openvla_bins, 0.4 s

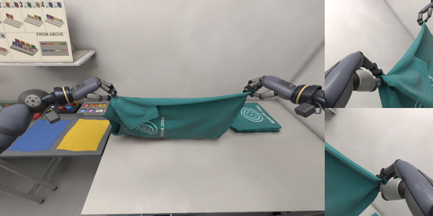R 348 -54 485, -25 26 93, -36 -92 17, 0, tips 12 54 118, 23 55 125, 3 60 126, -12 51 122, -28 53 110. L -201 -48 488, 55 25 80, -58 80 15, 0, tips 16 -40 125, 22 -52 126, 9 -52 126, -13 -47 122, -27 -49 109. Base. Head 0 42. Camera 1494, 0 -74 -67

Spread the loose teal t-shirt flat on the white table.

128 171 123 120 124 118 0 128 128 128 128 128 128 128 128 128 128 128 128 128 128 128 128 172 123 123 133 140 0 128 128 128 128 128 128 128 128 128 128 128 128 128 128 128 128 128 128 128 128
